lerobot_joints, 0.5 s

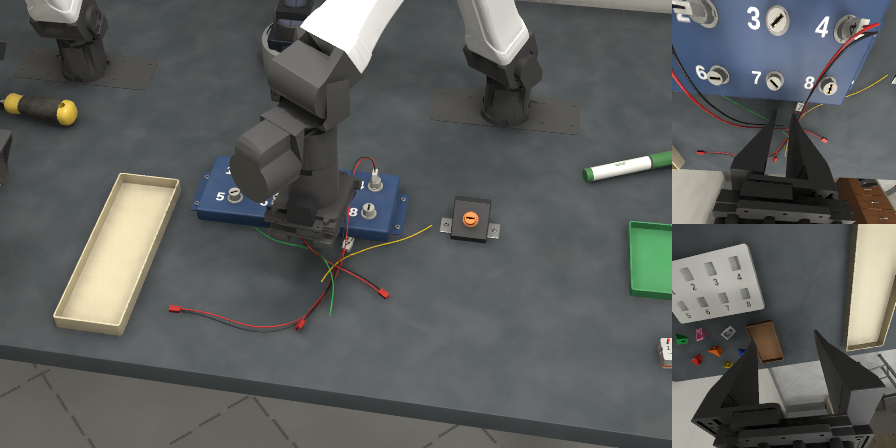R joints 1 25 75 80 90 2, 396 -295 116, -1 0 -100, 1 100 0, 75. L joints 31 23 96 58 92 25, 343 112 36, 6 0 -100, 11 99 1, 20. Camera 1236 325 1000, -67 -15 -72, -19 98 -3
{"right_j1.pos": 0.8, "right_j2.pos": 25.1, "right_j3.pos": 75.3, "right_j4.pos": 80.4, "right_j5.pos": 90.3, "right_j6.pos": 1.6, "right_grip.pos": 100, "left_j1.pos": 31.3, "left_j2.pos": 23.2, "left_j3.pos": 95.7, "left_j4.pos": 58.3, "left_j5.pos": 91.7, "left_j6.pos": 25.0, "left_grip.pos": 26}

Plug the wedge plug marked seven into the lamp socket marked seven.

{"right_j1.pos": 0.8, "right_j2.pos": 25.1, "right_j3.pos": 75.3, "right_j4.pos": 80.4, "right_j5.pos": 90.3, "right_j6.pos": 1.6, "right_grip.pos": 100, "left_j1.pos": 27.9, "left_j2.pos": 24.3, "left_j3.pos": 97.4, "left_j4.pos": 57.5, "left_j5.pos": 90.5, "left_j6.pos": 20.8, "left_grip.pos": 26}
